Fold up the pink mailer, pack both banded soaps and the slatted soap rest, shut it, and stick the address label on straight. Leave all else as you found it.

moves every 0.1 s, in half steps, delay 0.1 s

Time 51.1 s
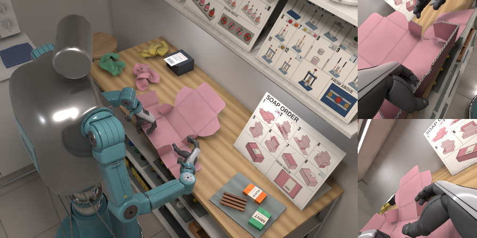C546 R513821522447511584585505553062t515509625i521585626m504586625e460801430 L469839555480598492404479480035t516482624i521434623m504431623e386802567

L502512501t499512500i500477502m500482503
L500512500497500505500t499512500i500475501m500479503
Lt500509500i501475501m500479503
Li501477500m500482502
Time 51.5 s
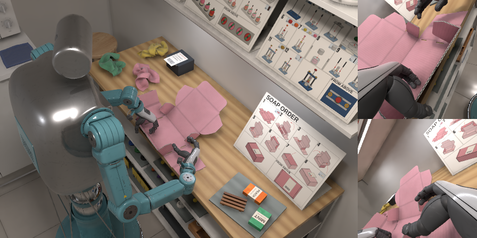C546 R513821522447511584585505553062t515509625i521585626m504586625e460801430 L470838554479597491405478480057t515494624i521422624m504421624e387802567

Lt500501500i501480500m500484502
Lt500496500i501483499m500486502
Lt500494500i500497500m500496501
R500498500 Lt501487500i500506500m500502501
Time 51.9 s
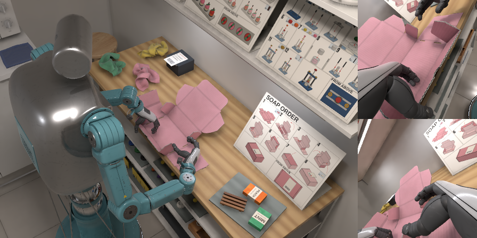C546 R513821522447511584585505553062t515509625i521585626m504586625e460801430 L470838554480598491404479480063t515493624i521415625m504415624e387802567

R483476488498498499500 L492514500t501485499i500512499m500506500
R461452476492496494500t500501500i500499500m500499500 L483506496t500488500i500509500m500504501
R459454483487494487500t500503500i500498500 L477498481t500496500i500504500m500502501
R470472497481490480500t500501500i500499500m500498500 L478492466t499507501i500493501m500496501e495502495
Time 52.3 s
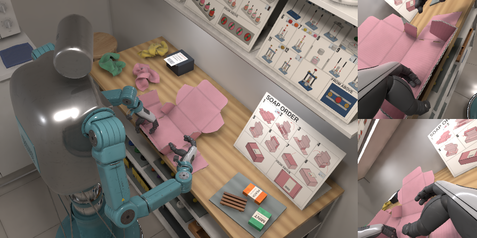C546 R507814519446518582584504555061t515509625i521585626m504585626e457798421 L468838553478597491405477480044t516481624i521424625m504420625e386802567

R483486508476488477500t500502500i500499500 L475492463t499513500i500489500m500493500e487500497
R487492513474486477500t500506500i500496500m500497500 L468496471i500490500m500493500e478502495
R487494515474486475500t500499500i500500499m500499500 L463500474i500493500m500496500e471502490
R489494515474486475500t500504500i500497500m500497500 L463502474e469502489
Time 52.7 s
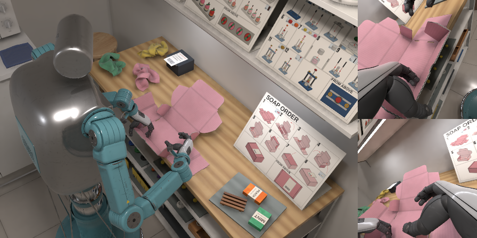C546 R503813521444542571579501562054t515513625i521582625m504583626e466794416 L461836546478597490405476480066t515493624i521411625m504413625e381803566

R489496515474488475500t500499500i500499500m500499500 L463502474e469502489
R489498515474488477500m500498499 L463502474500500500500e467502491
R489496515474486477500t500500499m500499500 L471496480499506488500i501502500
R490496517476486475500t500501500i500499500m500498500 L481490488500512475500i501503500
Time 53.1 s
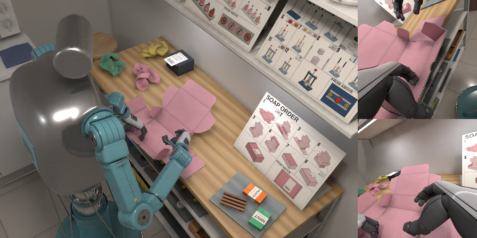C546 R501813523447564555572500569053t515513625i521581625m504581625e473792417 L454836541481598491404479481067t515493624i521411625m504413625e373803564

R488498517476488475500t500503500i500498500m500499500 L486486493500516467500
R488498517474488475500t500501500m500498500 L488488495498516466500t500499500i500502500m500501500
R490498517474488475500t500503500i500498500 L489490496498516466500
R490498517474486477500t500501500 L492490500498514464500
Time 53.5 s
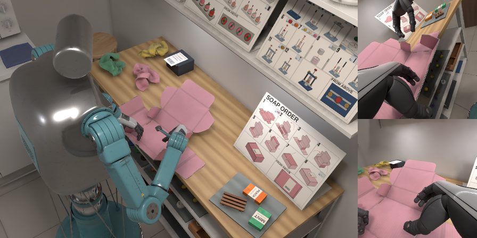C546 R499813526456582537566501575049t515515625i521579625m504579625e480793424 L452834540504600491400504493065t515493624i522413625m504413625e359799570

R488498517474486477500t500503500i500498500 L492492502496514464500
R488498517474488475500t500501500m500498500 L493494504494512465500
R488500517474488475500t500503500i500497500 L495496505493510463500
R486500518474486477500t500501500i500498500 L496498507491510463500i500501500m500501500
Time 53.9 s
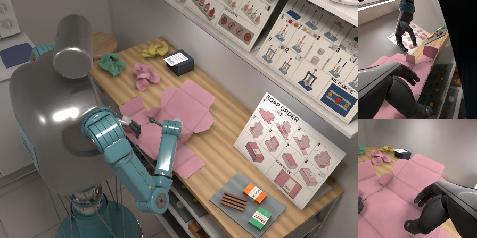C546 R497814529469594516559505581046t516517625i521577626m504577625e486793434 L452832540529595486405530501064t515493624i521413625m504413625e347792575

R486498518474486477500t500503500i500498500 L496500509489510463500
R486500518474488475500t500501500m500498500 L499500513489508463500t500499500
R488500517474488475500t500504500i500497500m500499500 L499502513489508463500
R487500515476488477500t499500500i500499500m500499500 L498502511490508465500
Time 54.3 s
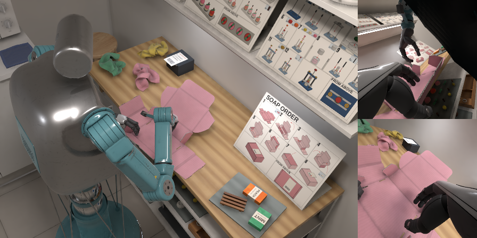C546 R494814532486599496553511584042t516519625i521575626m504576625e491792446 L452831542552582477416554504063t515492624i521414625m504414625e341788576

R492500510484490485500 L499500506493504477500
Ri500501500 L500498502498502490500
Rt500499500
hold
